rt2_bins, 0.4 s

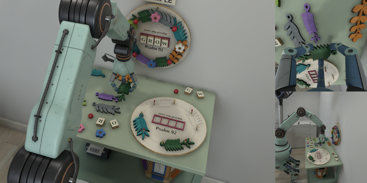R 523 9 73, 0 0 -100, 75 -66 0, 53, tips 0 -32 146, 29 17 147, -32 18 147. Base. Camera -280 -272 812, 72 19 -67, 29 -96 4

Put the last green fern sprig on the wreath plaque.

0 133 95 129 127 127 72 187 128 128 128 128 128 128 128 128 128 128 128 128
